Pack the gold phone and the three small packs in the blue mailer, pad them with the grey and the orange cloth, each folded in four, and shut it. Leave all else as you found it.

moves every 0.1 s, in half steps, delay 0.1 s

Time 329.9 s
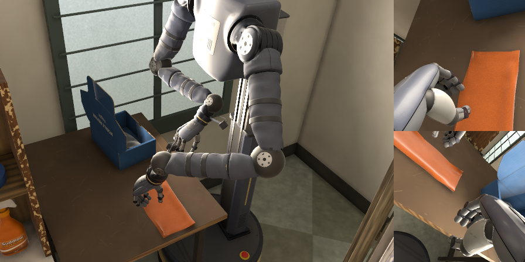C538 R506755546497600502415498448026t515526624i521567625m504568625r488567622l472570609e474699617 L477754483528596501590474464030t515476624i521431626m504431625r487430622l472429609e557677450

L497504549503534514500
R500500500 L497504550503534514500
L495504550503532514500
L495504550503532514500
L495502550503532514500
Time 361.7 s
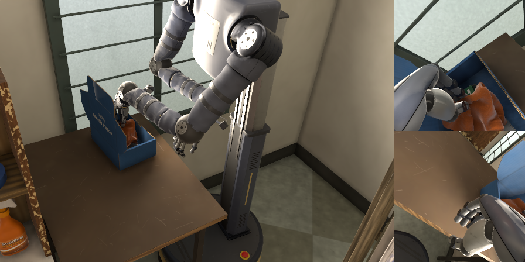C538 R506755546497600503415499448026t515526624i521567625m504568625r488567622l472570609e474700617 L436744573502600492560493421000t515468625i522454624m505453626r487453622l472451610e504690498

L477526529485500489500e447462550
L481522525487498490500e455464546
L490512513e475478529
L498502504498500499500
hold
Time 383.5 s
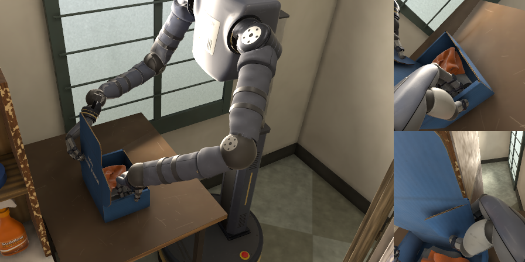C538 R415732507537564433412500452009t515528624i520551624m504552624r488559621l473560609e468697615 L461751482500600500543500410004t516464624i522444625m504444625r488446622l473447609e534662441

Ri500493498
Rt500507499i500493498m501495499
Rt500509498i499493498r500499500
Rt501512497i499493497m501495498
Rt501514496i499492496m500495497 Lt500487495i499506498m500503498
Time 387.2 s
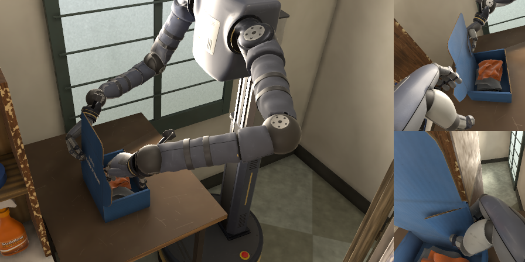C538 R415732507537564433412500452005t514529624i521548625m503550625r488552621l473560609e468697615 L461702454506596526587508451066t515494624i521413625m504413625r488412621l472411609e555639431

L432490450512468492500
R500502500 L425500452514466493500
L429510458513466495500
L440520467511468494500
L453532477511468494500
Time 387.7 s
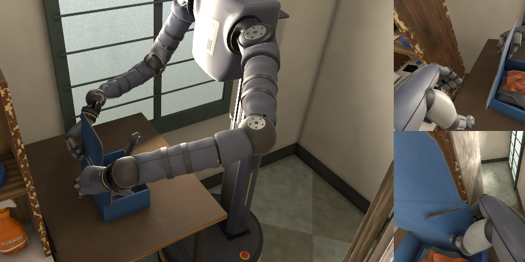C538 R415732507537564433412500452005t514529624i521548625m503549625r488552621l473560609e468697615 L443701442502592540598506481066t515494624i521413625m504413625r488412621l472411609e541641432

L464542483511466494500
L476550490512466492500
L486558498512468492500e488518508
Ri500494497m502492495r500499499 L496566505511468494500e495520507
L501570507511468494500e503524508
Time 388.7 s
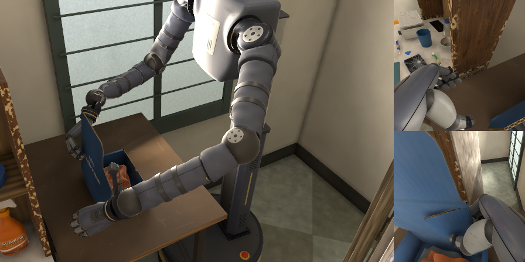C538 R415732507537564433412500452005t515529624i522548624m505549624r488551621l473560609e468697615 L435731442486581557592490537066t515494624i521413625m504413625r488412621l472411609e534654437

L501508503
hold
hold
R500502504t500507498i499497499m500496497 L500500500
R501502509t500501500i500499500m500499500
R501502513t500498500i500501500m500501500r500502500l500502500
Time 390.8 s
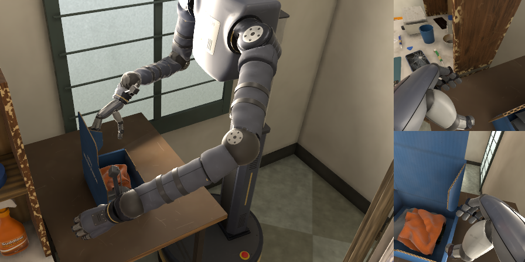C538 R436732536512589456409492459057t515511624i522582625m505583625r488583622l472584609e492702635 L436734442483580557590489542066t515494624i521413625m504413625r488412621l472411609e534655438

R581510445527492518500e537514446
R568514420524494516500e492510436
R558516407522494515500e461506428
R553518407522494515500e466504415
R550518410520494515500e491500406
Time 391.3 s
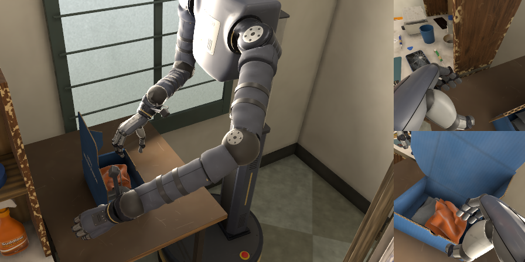C538 R455736518498598478414488451057t515511624i522582625m505583625r488583622l472584609e498704621 L436734442483580557590489542066t515494624i521413625m504413625r488412621l472411609e534655438

R548516416518496514500e497496408
R539510432514496512500e483490426
R528508453510496508500e476490449
R512504477506498502500e483494473
R502502496
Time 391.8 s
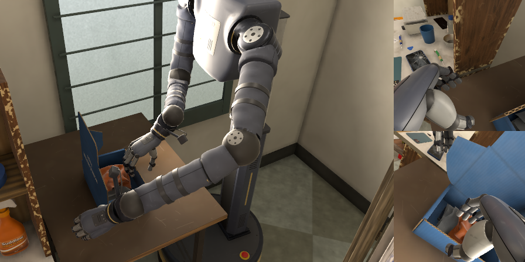C538 R465739500488599492417485446057t515511624i522582625m505583625r488583622l472584609e493703600 L436734442483580557590489542066t515494624i521413625m504413625r488412621l472411609e534655438

hold
hold
R506516502500502500500t500504500i499496500m499496500r500496500l500495500e492498503
R509534504500506500500t500512500i499488500m499488500r500488500l500487500e481498503
R507538505t500512500i500488500m500488500r500488500e475496503
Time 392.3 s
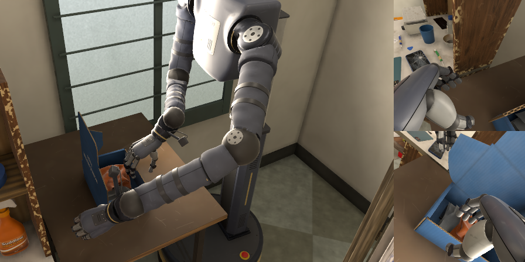C538 R466741500488599493417486447055t515512624i521581625m504582625r488582622l472583609e492703599 L436734442483580557590489542066t515494624i521413625m504413625r488412621l472411609e534655438

R503536503498502499500t500503500i500497500m500497500r500495500l500497500e473496502
R501532503t500504500i500498500m500499500r500496500l500498500e480496501
R502528501t500501500i500497500m500497500e486496498
R500514500t500504500e488496497
R500504500t500504499m500499500
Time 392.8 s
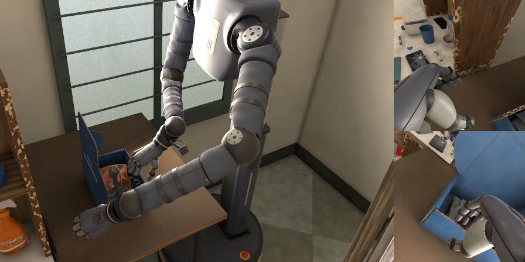C538 R467750501488599492415486449032t515523624i521570625m504570625r488569622l472572609e486702599 L436734442483580557590489542066t515494624i521413625m504413625r488412621l472411609e534655438

Rt501512498i500495499m500498499
Rt500502500i500499500m500499500
Ri500498500m500497500r500497500l501496500
Rt499500501i500497501m500496501r500495500l501495500
Rm500496500r500495500l500495500
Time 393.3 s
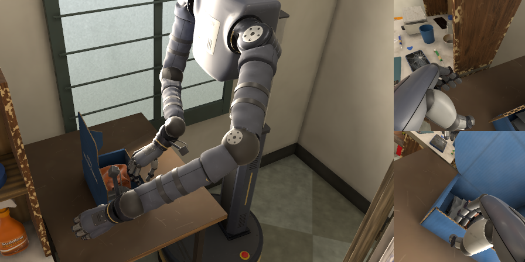C538 R467751501488599492415486449024t515528624i521566625m504567625r488567622l472569609e486701599 L436734442483580557590489542066t515494624i521413625m504413625r488412621l472411609e534655438

Rt500504500i500495500m500495500r500495500l500495500
Rt500504500i500494500m500495500r500495500l500495500
Rt500504500i500494500m500495500r500495500l500495500
Rt500504500i500494500m500495500r500495500l500495500
Rt500504500i500494500m500495500r500495500l500495500
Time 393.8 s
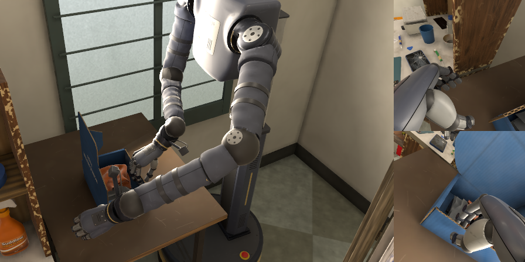C538 R467751501488599492415486449012t515533624i521559626m504560625r488560622l472562609e486701599 L436734442483580557590489542066t515494624i521413625m504413625r488412621l472411609e534655438

Rt500504500i500498500m500495500r500495500l500495500
Rt500504500i500499499m500495500r500495500l500495500
Rt500504500m500495500l500496500
Rt500504500m500500499r500500499
Rt500503499i500497499m500498499r500498499l500496500
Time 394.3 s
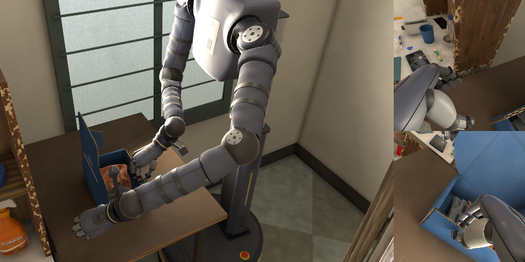C538 R466750501488599492415486449001t515539625i521556625m504554626r487553622l472554609e486701599 L436734442483580557590489542066t515494624i521413625m504413625r488412621l472411609e534655438

Rt501510496i499493498m500496498l501497500
Rt502517493i499490496m501493497r500497499l501498499 L498500504
R500502500500502500500t502519492i499490496r501497499l501497499 L484498517501502498500
Rl501498499 L470498531501504498500
L472500536500504500500
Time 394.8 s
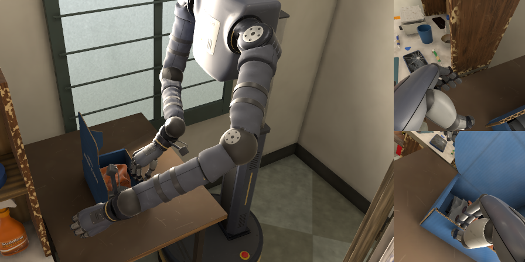C538 R467751501488599492415486449000t515540624i520553625m505553625r488553622l472552610e486701599 L433734445484580558590488541066t515494624i521413625m504413625r488412621l472411609e533655438

L486500535
L509498530500502500500
L526498521e518484488
L534500516502500501500e525484486
L533500520
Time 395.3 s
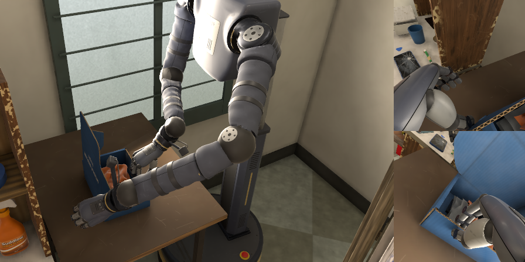C538 R467751501488599492415486449000t516540624i520553625m505553625r488552622l472552609e486701598 L434734453485580558591489539065t515494624i521413625m504413625r488412621l472411609e531653438

L532500522502498505500t500501500
L529498525503496508500
L526496530505498509500t501504500
L520496534506500511500t501505500
L512496539508502512500t502506500
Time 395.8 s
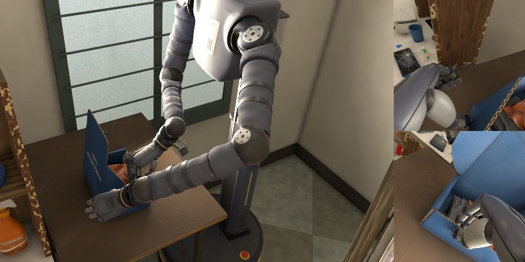C538 R467751501488599492415486449000t515540624i520553625m505553625r488552622l472552609e486702599 L442734459479577560591493541062t513490624i521413625m504413625r488412621l472411609e540652435

L503494545510508513500t503506500
L495494548511516511500t503506500
L489496552511520509500t504505500
L481496553512520507500
L475498550511520505500t504503500
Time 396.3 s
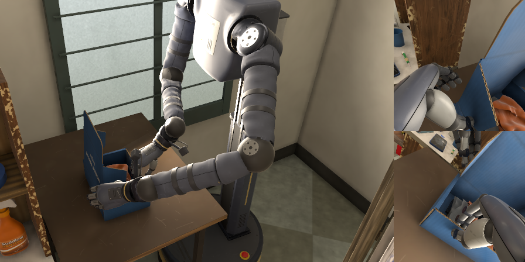C538 R467751501488599492415486449000t515540624i520553625m505553625r488552622l472552609e486702599 L441732471480569569596499529067t514495624i521413625m504413625r488412621l472411609e545662440

L475500546510516502500
L478502538508512501500t504501500
R502502501 L486500523504508502500t503499500
Lt502498500
L500500500t502497500
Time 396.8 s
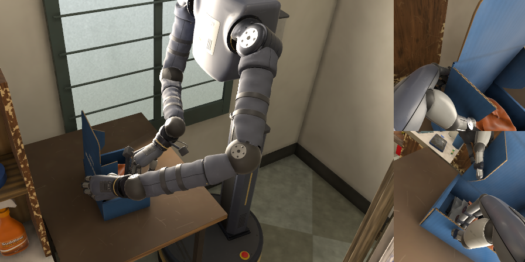C538 R466751501488599492415486449000t516540624i520553625m505553625r488552622l472552609e486702599 L436732481488564576599500517069t516497624i521413625m504413625r488412621l472411609e538669445

Lt501497500
Lt500499500i500505500m500504500r500504500l500503500
R500502500500500500500 L497500503500498500500t499499500i500506500m500505500r500505500l500504500
L496502505500496500500i500506500m500505500r500505500l500504500
L495502507500494500500i500505500m500505500r500505500l500504500
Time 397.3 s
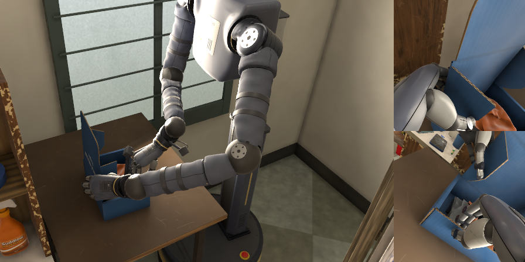C538 R467751501488599492415486449000t515540624i520553625m505553625r488552622l472552609e486702599 L436732481487564576598500518064t516496624i521418625m504417625r488416621l473414609e538669445

L495502507i500505500m500505500r500505500l500504500
Ri500492497m500495498r500498499l502498499 L495500507500496500500i500505500m500505500r500505500l500504500
L495502507500496500500i500505500m500505500r500505500l500504500
L494502504500494500500i500505500m500505500r500505500l500504500
L494500504500494500500i500504500m500505500r500505500l500504500
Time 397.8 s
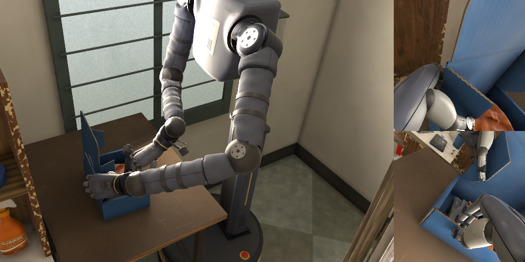C538 R467751501488599492415486449000t516540624i521553625m504553625r488552622l473552609e486702599 L435732482484564575598500521056t515496624i521425625m504424625r488423621l473420609e538669445

L496500500500492500500i500504500m500505500r500505500l500504500
L496500498500492500500i500504500m500505500r500505500l500504500
L494500498500492500500i500504500m500505500r500505500l500504500
L494500498500492500500i500504500m500505500r500505500l500504500
L494500498500490500500i500504500m500505500r500505500l500504500
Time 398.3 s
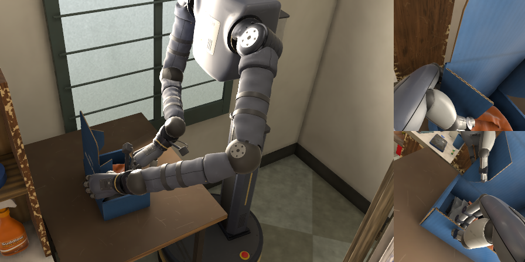C538 R467751501488599492415486449000t516540624i521553625m504553625r488552622l473552609e486702599 L433732482479564574596499528049t515496624i521432625m504433625r488432621l473427609e538668444

L495500496500490500500i500504500m500505500r500505500l500505500e497488492
Rl500499500 L494500498500492500500i500504500m500505500r500505500l500505500
L494500498500492500500i500504500m500505500r500505500l500505500
Li500504500m500506499r500505500l500505500
Rl501498499 Li500505500m500500499r500505500l500505500
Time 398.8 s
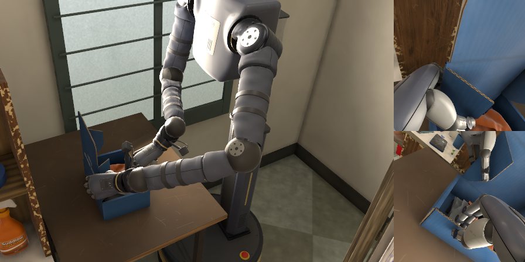C538 R467751501488599492415486449000t516540624i521553625m504553625r488552622l472552609e486702599 L432732482473564572593499536042t515497624i521439625m504440626r488440622l473435609e537666443

L500500500i500505500r500505500l500505500
Lt500492500i500501499m500502499r500502500l500507500
Lt500484500i499503498m500504499r500502499
Lt501479499i499507497m500505499r500503499
Lt501482499i499509497m500505498r500504498
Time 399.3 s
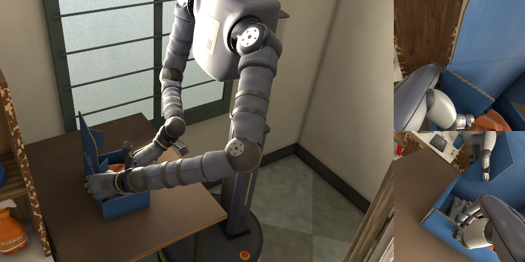C538 R467751501488599492415486449000t516540624i521553625m504553625r488552622l472551609e486702599 L432732481473564572593499536032t515489624i521441625m504442625r487443622l473444609e537666443

Lt501484498i499513497m500511498r501505498l500502500
Lt500488498i500512497m500511498l500506500
Lt500489498i500511498m500510499l500506500
Lt499491498i499511497m501510497r500499501
Lt499491498i499511497m501510497
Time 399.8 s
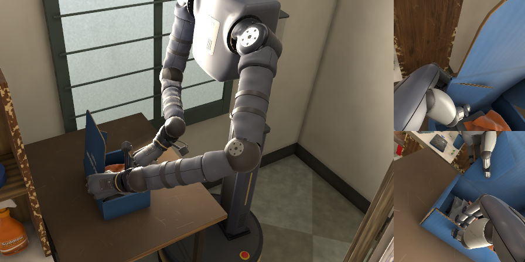C538 R467751501488599492415486449000t516540624i521553625m504553625r488552622l472551609e486702599 L431732481473564572593500536006t516473623i521452624m504451625r488448620l473450610e537666443

Rt501509497i500496499m500498499r500499500l501499500 Lt500490498i499511496
Rt500501500i500499500m500499500r500500501l500500501
R499500502t500499500i500501500m500502500r500502500l500502500 Lm501509495
Rt500498500i500503500m500503500r500503500l501500499 Lt500489497
Rt500497500i500504500m500504500r500504499l499505500
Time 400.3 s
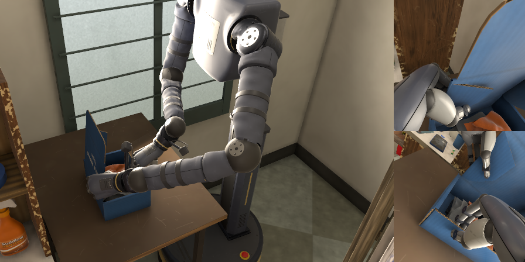C538 R467750501488599492415486449001t516538625i521554625m504553626r488553622l472552610e486702599 L431732481472564572593500536005t516474624i520454624m503453625r488447621l473451609e538666443

Rt500493500i500508500m500509500r500508499l499512500
Rt500484499i500513500m500514500r500514500l499516500
Rt499485499i500512500m500512500r500513500l501514500
R500500500t499493500l500509500
Rl501504500
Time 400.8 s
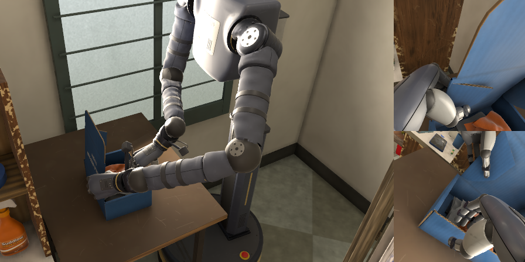C538 R467751501488599492415486449030t515523624i521568625m504568625r488567621l472568609e486702599 L432732481473564572593500536005t515475624i520455624m503454625r488447621l473451609e538666443

Rt500502500l500502500 Lt499488498i500508497r500501500
hold
Rt500501500
Lt498487497i498506498
hold
R500498500
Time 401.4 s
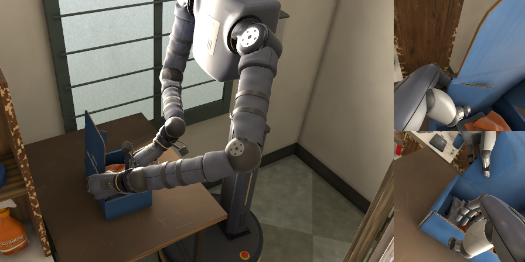C538 R467751501488599492415486449032t515523624i521570625m504570625r488570621l472573609e486702599 L432732481473564572593500536005t516475624i522455624m503455625r488448621l473451609e538666443

R500486500
R500462500
R494440504
R484422508499502502500
R473412513498502504500e475494503 Lt498488497i500507497m502508495
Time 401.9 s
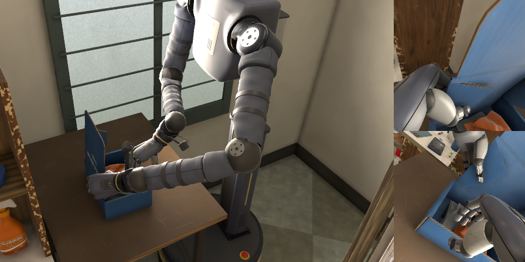C538 R466743501488599492415486449032t515523624i521570625m504570625r488570621l472573609e485702599 L432732481473564572593500536005t515475624i520454624m503454625r488448621l473451609e538666443

R465408518498504504500e467490502
R460406518498504504500e468490500
R460408518498504504500e470490494
R460408518498504506500e470488490
R460406518e469486487
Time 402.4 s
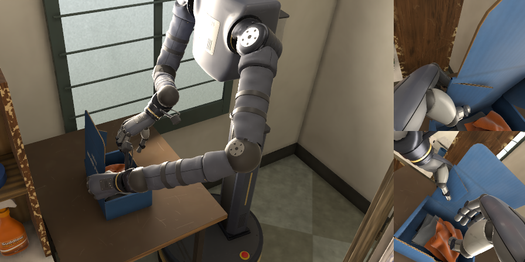C538 R457718505485598491414482452032t515523624i521570625m504570625r488570621l472573609e478699599 L432732481473564572593499536005t515475624i520455624m507455625r488448621l473451609e538666443

R462406519500504504500e468482483
R462406519500504506500e466480477
R456410512498504506500e463478474
R444418505e460472471 Li500506498r500501500
R432438492499502502500e460470471
